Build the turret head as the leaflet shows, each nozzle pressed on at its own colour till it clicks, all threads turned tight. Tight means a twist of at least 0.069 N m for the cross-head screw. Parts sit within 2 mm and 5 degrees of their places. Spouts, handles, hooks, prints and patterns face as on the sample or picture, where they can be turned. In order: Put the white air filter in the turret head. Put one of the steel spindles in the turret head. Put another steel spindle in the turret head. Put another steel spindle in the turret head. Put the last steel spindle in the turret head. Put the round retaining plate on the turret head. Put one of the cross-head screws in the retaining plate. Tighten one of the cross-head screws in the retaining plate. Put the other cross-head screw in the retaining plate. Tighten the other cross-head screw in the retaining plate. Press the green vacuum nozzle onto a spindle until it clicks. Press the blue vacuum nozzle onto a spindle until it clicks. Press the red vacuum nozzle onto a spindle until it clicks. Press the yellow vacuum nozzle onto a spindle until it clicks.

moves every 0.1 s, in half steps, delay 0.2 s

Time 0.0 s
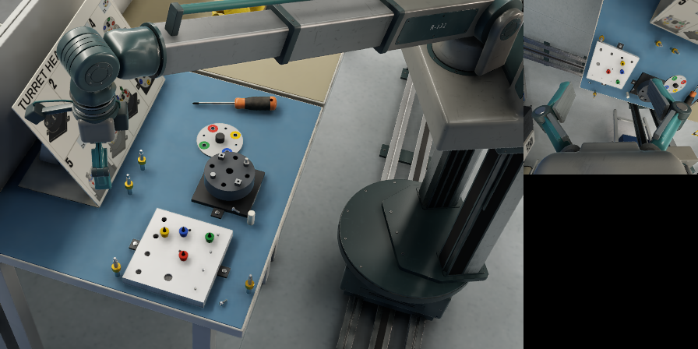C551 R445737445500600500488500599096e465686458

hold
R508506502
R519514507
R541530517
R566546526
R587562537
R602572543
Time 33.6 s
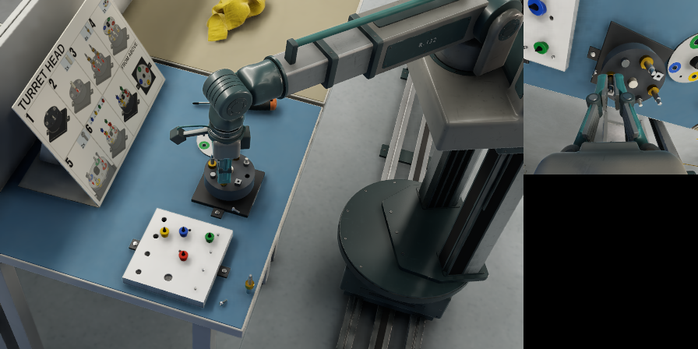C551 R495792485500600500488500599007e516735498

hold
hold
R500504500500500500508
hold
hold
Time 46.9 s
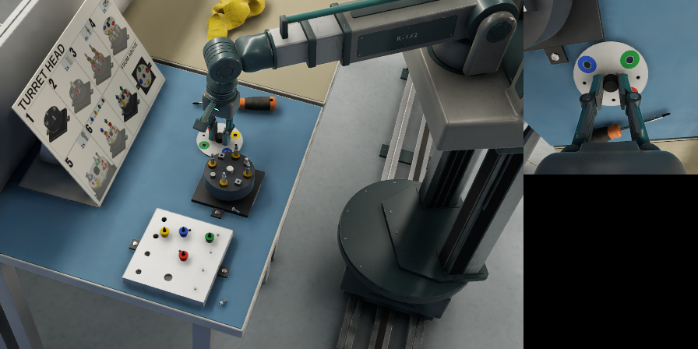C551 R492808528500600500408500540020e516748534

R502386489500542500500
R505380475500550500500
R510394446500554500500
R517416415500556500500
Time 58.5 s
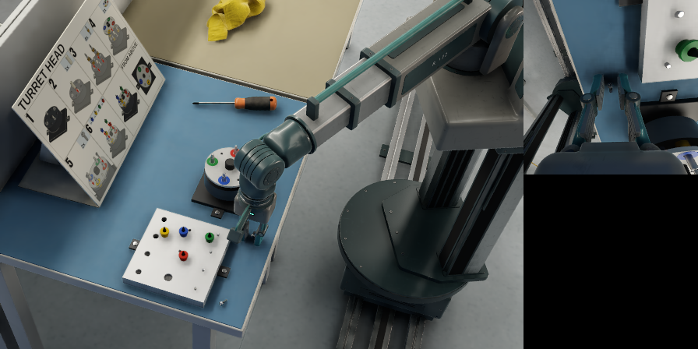C551 R511811462500600500407500536019e529751478

hold
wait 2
R500494500499492497500
R500488500497480494500
R499480497495458488500
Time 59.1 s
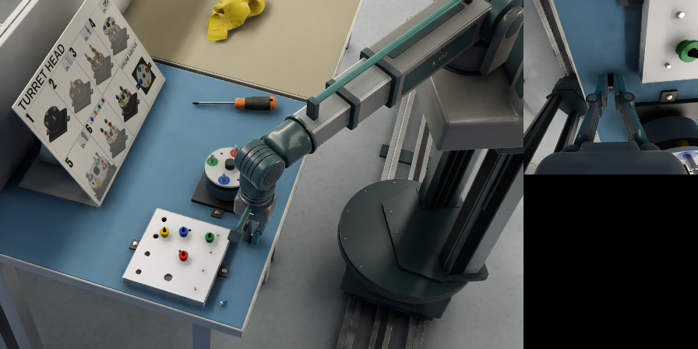C551 R511811462500600500406500535008e529751478

R498478496493438484500
R495476493489422482500
R492476491486414480500
R488478489482410480500
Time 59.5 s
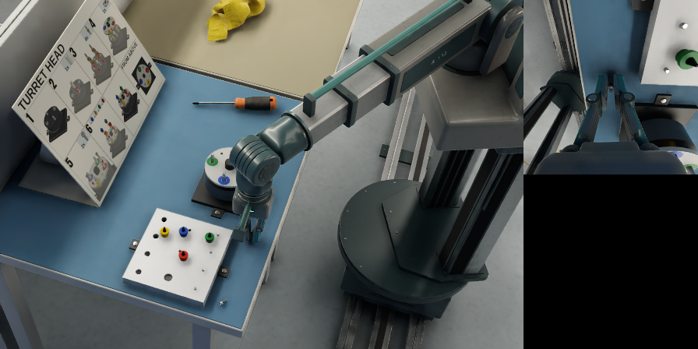C551 R510808461506600498401506513008e525748478

R486480485479410481500
R484482484476410482500
R485482482473410482500
R484486484470412485500
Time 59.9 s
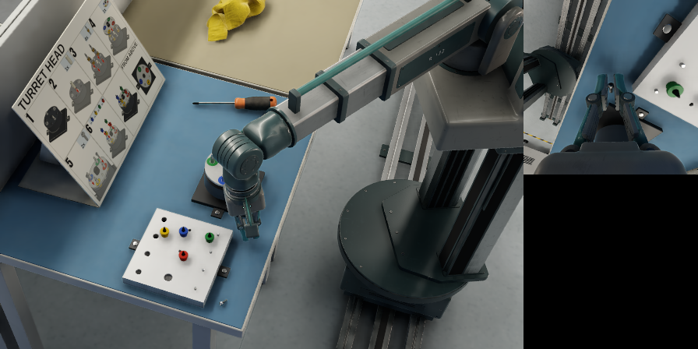C551 R509804459518598495407515466008e517746478

R485492487467412485500
R487500490464414486500
R491508492464418486500
R493512496469432489500
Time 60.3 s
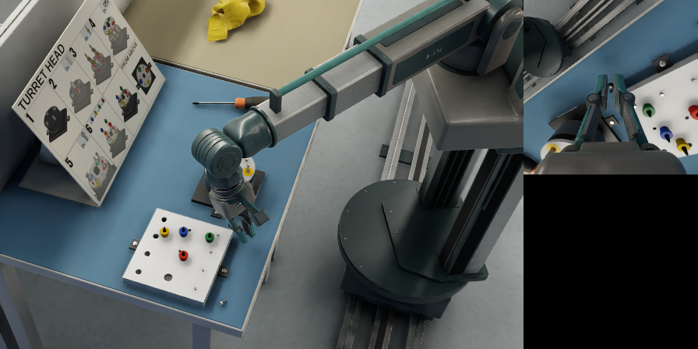C551 R506802457530595491435513425008e508747477

R497514498474448492500
hold
R499506502492484498500
hold
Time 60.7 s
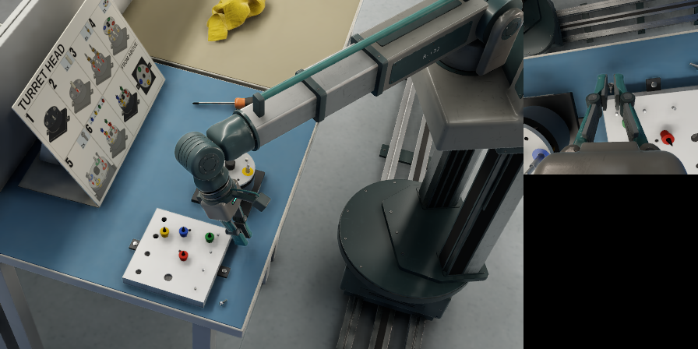C551 R505804456539591488466502406008e503750477

hold
hold
hold
R495506501
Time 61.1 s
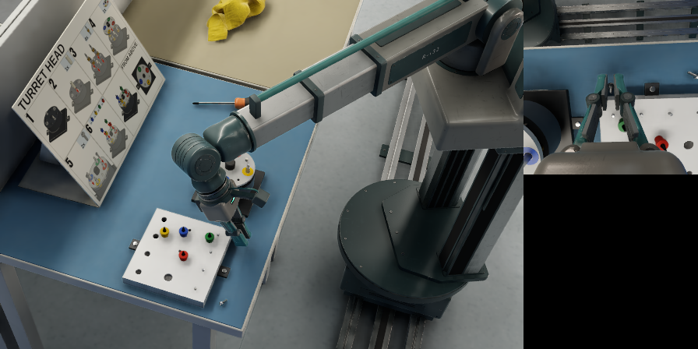C551 R505804456541591488471500404008e502751478

R489510503500498500500
R484510504
R484506504501498503500
R488500505504500514500
R492496502507500525500
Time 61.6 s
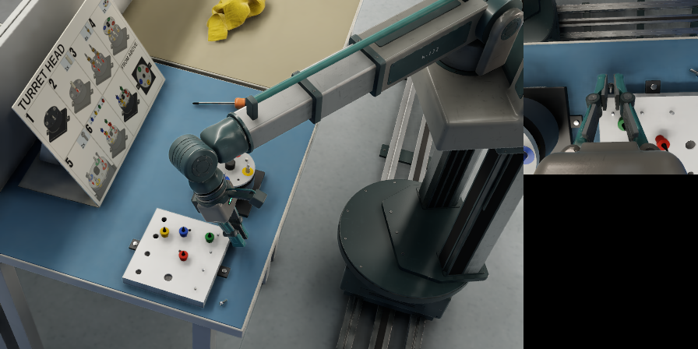C551 R503806457541591488472500404008e501752478

R496494502510500534500
R495492501512500539500
R492494502513500542500
R489496503512500544500
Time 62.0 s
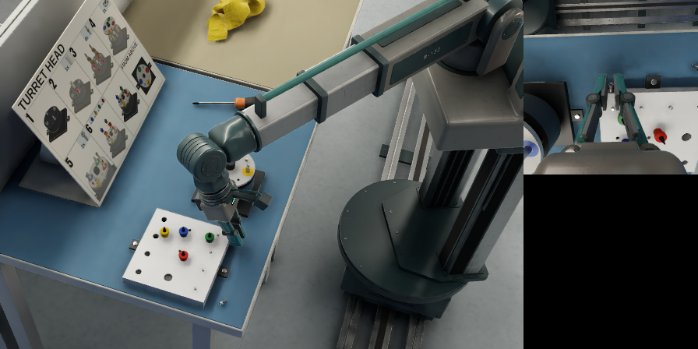C551 R503805457527596492472500404008e507749476

R487500502511500541500
R487502502509500536500
R490502501507500525500
hold
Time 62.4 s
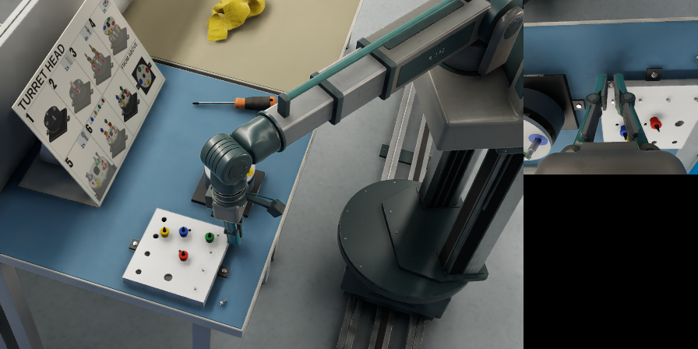C551 R501805458506600498472500404009e517746474

hold
hold
hold
R505496499
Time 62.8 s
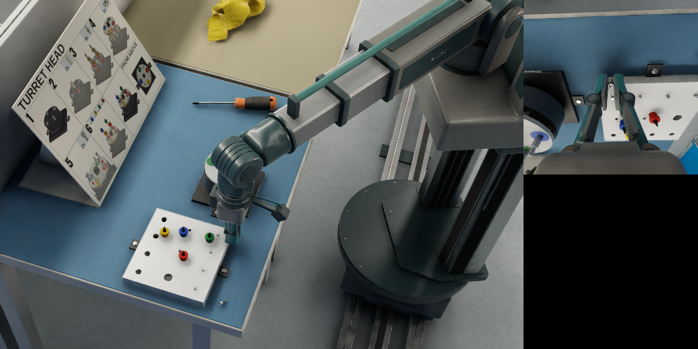C551 R501805458501600500472500404008e520746474

R513488498
R514470504502492501500
R512454519502482501500
R507442548500470500500
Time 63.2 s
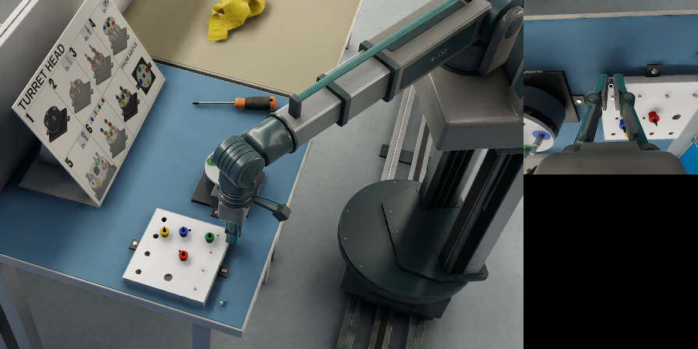C551 R502803458500600500472500404008e521745474

R503436578500460500500
R504434601500454500500
R503436610500452500500
R503440610500454500500
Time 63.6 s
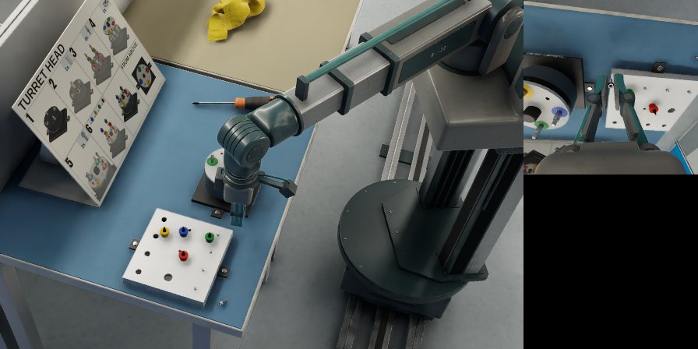C551 R503794467500600500490500400008e523737482

R504448601500456500500
R503474575500464500500
R501500549500472500500
R500512523500482500500
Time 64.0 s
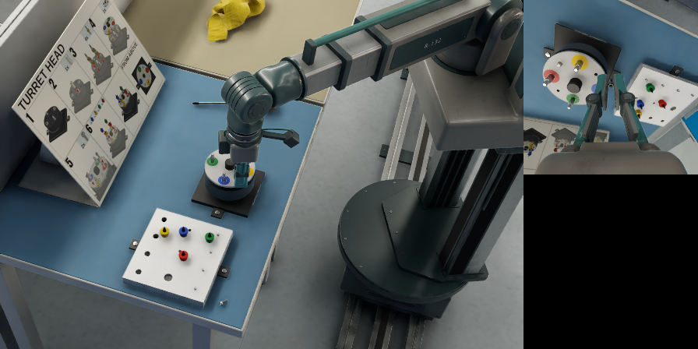C551 R504786483500600500514500401008e524730497

hold
hold
R500502500
hold
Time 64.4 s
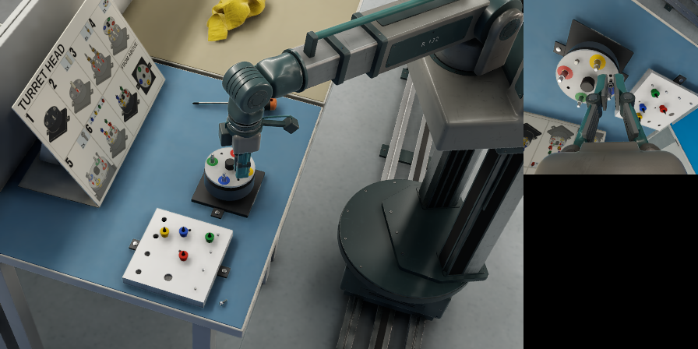C551 R504787486500600500522500402008e525731500

hold
R500502500
R500506500
R500510500
R500512500
R500514500
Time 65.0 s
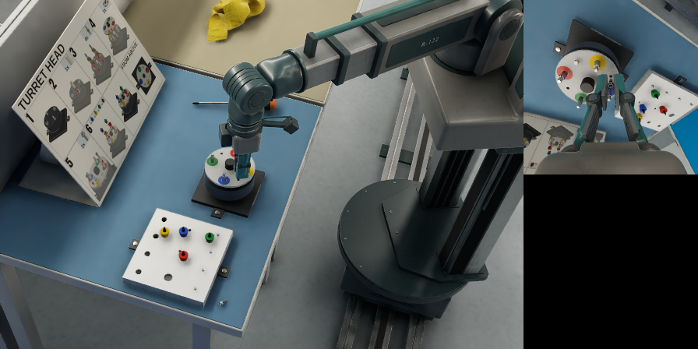C551 R504788486500600500522500402008e525732500

R500516500
R500516500
R500516500
R500516500
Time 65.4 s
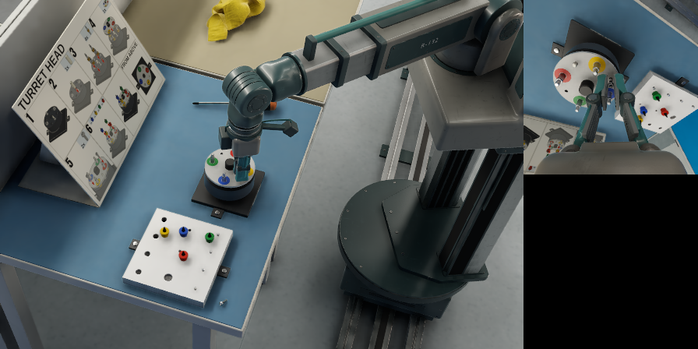C551 R504790486500600500522500402008e525734500

R500514500
hold
hold
hold
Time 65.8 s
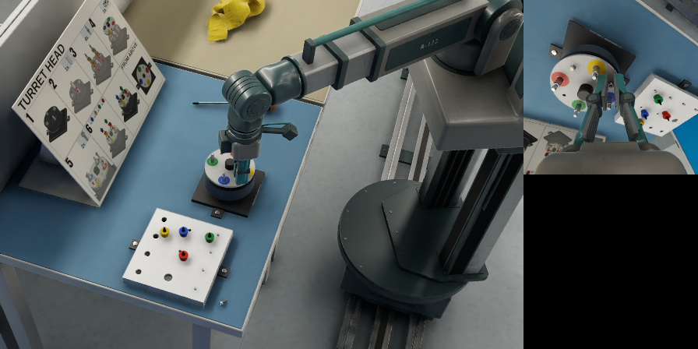C551 R504792486500600500522500402008e525736500

R501502498500546500500
R500502496500592500500
R500502496501632498500
R499502495501648498500
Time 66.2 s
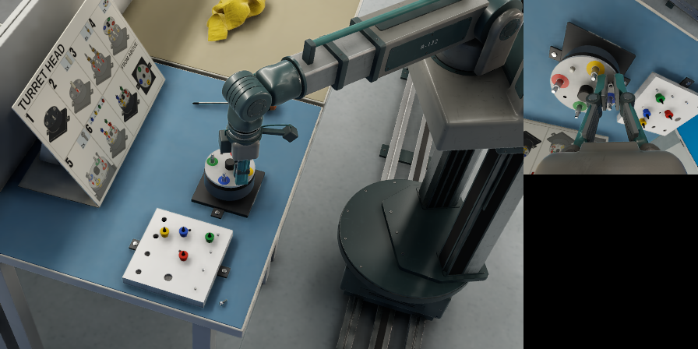C551 R504792486500600500505500400008e525736499

R498502496501654498500
R498502496500656500500
R497502498500658500500
R497502498500658500500
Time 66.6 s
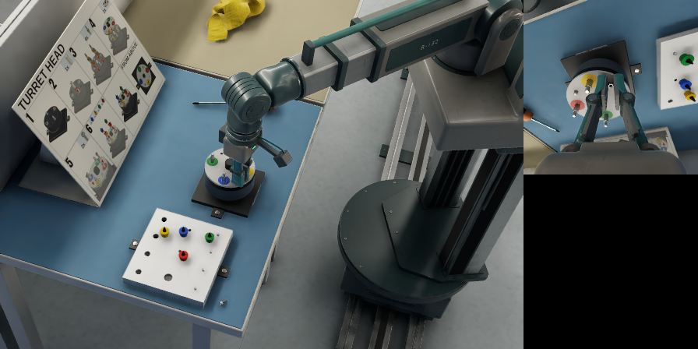C551 R503792485500600500432500426008e524736499

R496502500500658500500
R496502500500658500500
R495502501500658500500
R496502502500658500500
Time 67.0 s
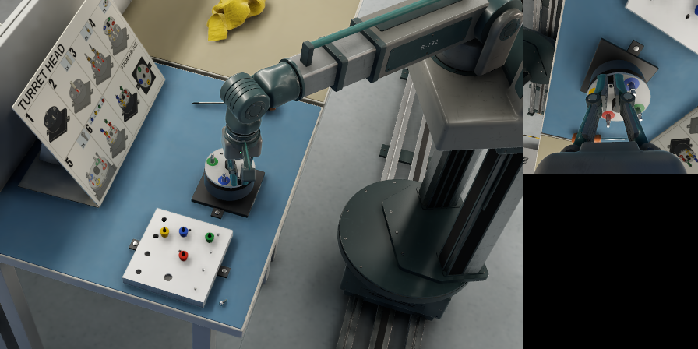C551 R502792485500600500400500501008e524736498

R495502504500658500500
R497502505500656500500
R497502505500656500500
R499502506498656499500
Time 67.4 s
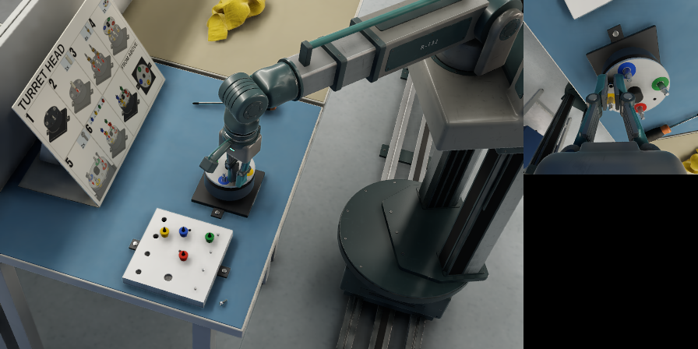C551 R502792485500600500434500575008e523736498

R500502504498658499500
R501502505500658500500
R501502505500656500500
R504502505500656500500
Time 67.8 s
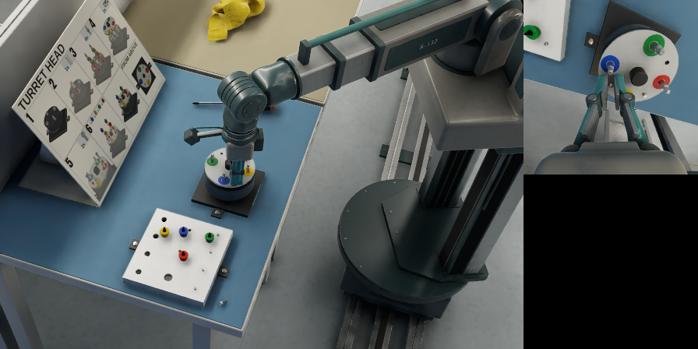C551 R501792486500600500511500599008e523736499

R504502505500656500500
R505502503500656500500
R505502503500656500500
R506502501500656500500
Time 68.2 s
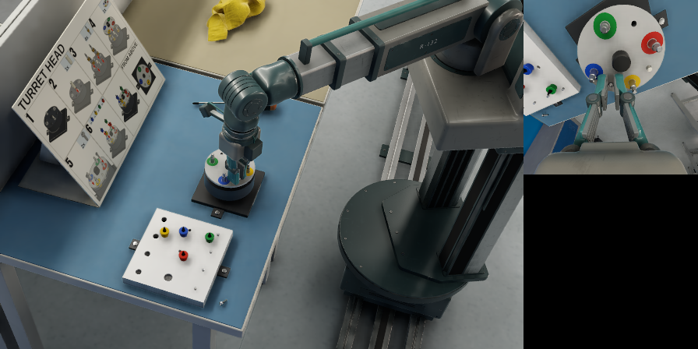C551 R502792487500600500581500558008e523736500

R507502500500656500500
R505502499500654500500
R505502499500644500500
R504502498500628500507
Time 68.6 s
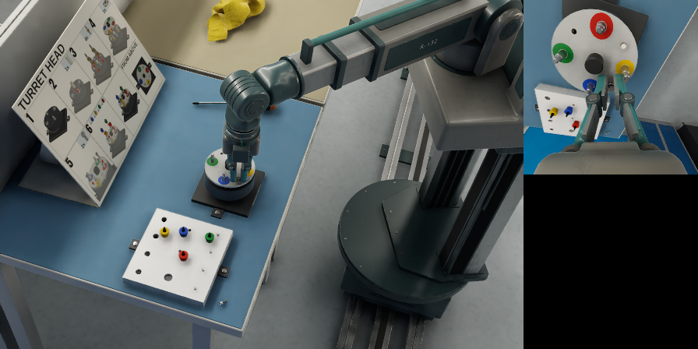C551 R503792487500600500598500479008e524736500

R504502498500588500500
R501502498500550500500
hold
R498502499500500500500
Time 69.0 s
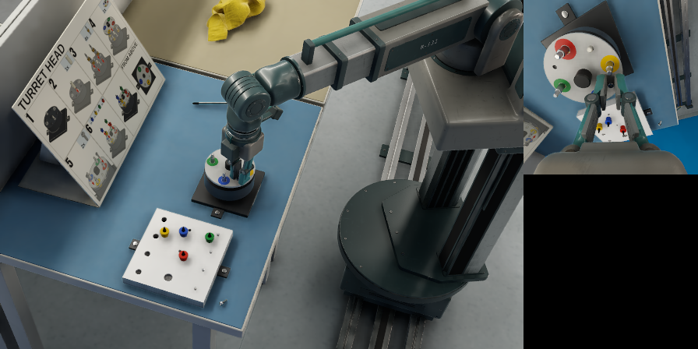C551 R503792487500600501572500431015e524736500

R497500498500456500500
R493500496500410500500
R493500496500372500500
R495500497500354500500
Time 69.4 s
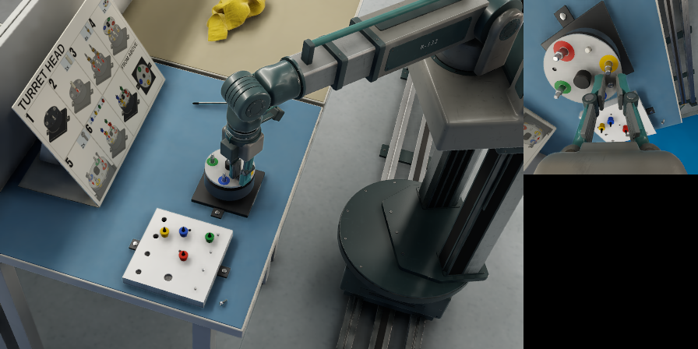C551 R503792486500600500582500442015e524736499

R498500499500346500500
R498500499498344499500
R500500500498344499500
R500500500500344500500
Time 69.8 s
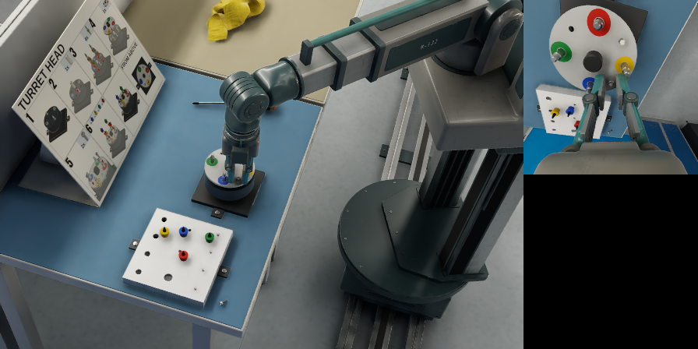C551 R502792486500600500598500518015e524736499

R500500500500344500500
R500500500500344500500
R500500500500344500500
R500500500500344500500
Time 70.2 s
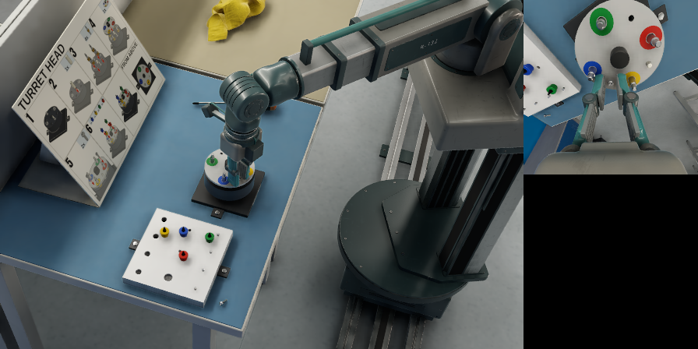C551 R502792486500600500553500585015e524736499

R500500500500344500500
R500500500500344500500
R500500500500344500500
R500500500500344500500
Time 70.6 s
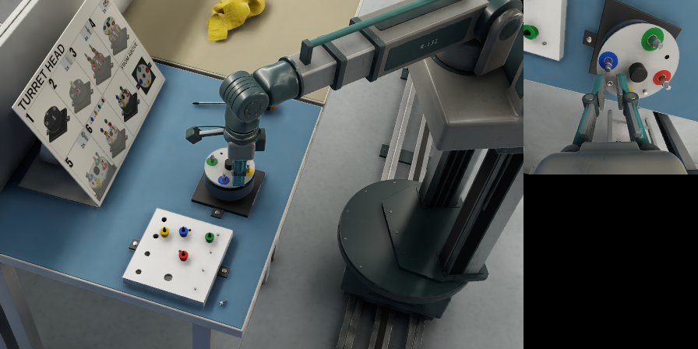C551 R502792486500600500473500596015e524736499

R500500500500344500500
R500500500500344500500
R500500500500344500500
R500500500500344500500
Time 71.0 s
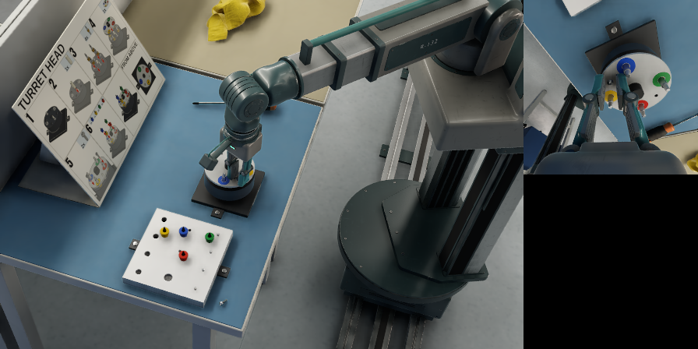C551 R502792486500600500410500545015e523736499

R500500500500344500500
R500500500500344500500
R500500500500344500500
R501500498500344500500
